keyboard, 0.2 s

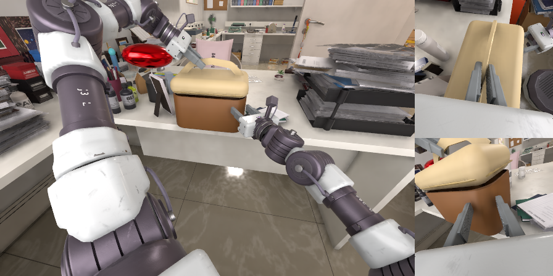R 114 269 549, -34 0 94, 94 0 34, 48. L -7 152 651, 76 65 6, -14 25 -96, 12. Camera 370, 0 59 81, 100 0 0

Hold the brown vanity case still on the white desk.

L> a1 r7 s9 i3 x3
